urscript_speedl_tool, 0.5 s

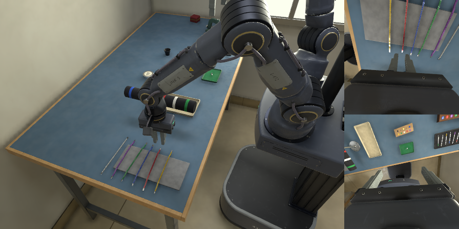R 162 351 939, 0 100 0, 50 0 87, 110. L -76 649 526, 0 100 0, -95 0 30, 19. Camera 709, -3 70 71, 100 5 0

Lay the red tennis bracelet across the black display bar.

speedl(in_tool([0.000, 0.000, 0.000, 0.00, 0.00, 0.00]), a=5) # right
rq_move(0) # right
speedl(in_tool([0.001, 0.005, 0.086, 0.00, 0.00, 0.02]), a=5) # left
rq_move(212) # left
